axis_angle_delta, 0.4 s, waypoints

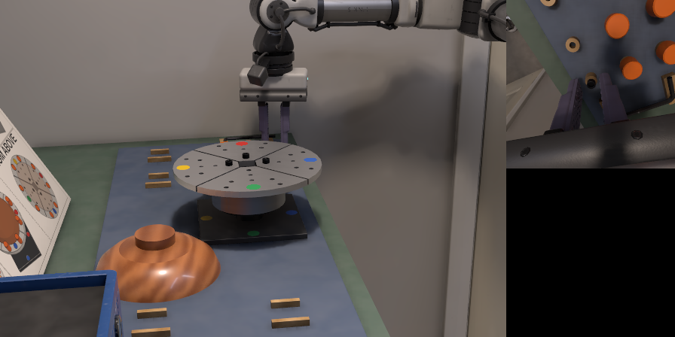R 632 -293 35, 0 0 -100, 100 -5 0, 22. Camera 589 959 446, 6 -94 -35, -100 -6 -3

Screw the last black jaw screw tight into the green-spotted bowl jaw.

position: 0.0 0.0 0.0; gripper: 0.0
